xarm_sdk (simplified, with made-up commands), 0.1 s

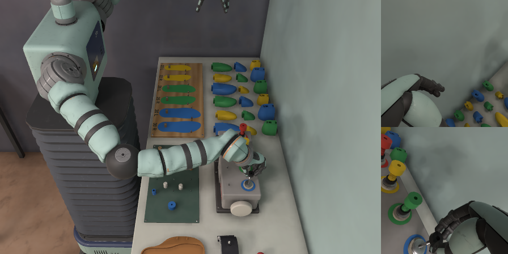R 598 -331 1026, 0 0 -100, 94 35 0, 14, tips 13 25 105, 21 52 106, 6 51 106. L 471 143 1347, 0 0 -100, -100 0 0, 81, tips 13 10 103, 18 -89 104, 3 -90 105. Base. Camera 411 -997 1873, -1 72 -70, 100 1 0
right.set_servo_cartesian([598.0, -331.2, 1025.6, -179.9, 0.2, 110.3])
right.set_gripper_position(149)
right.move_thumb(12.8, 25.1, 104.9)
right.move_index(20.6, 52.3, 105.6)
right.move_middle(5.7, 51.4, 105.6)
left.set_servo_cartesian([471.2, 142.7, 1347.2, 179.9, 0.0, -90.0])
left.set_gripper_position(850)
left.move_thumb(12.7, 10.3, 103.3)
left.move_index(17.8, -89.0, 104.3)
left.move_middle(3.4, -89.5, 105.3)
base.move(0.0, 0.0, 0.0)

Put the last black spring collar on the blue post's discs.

right.set_servo_cartesian([597.2, -330.8, 1019.8, -179.9, 0.2, 110.3])
right.set_gripper_position(0)
right.move_thumb(14.8, 32.1, 102.9)
right.move_index(19.6, 48.3, 104.6)
right.move_middle(5.5, 48.7, 104.5)
left.set_servo_cartesian([471.0, 142.8, 1347.3, 179.9, 0.0, -90.0])
base.move(0.0, 0.1, 0.0)
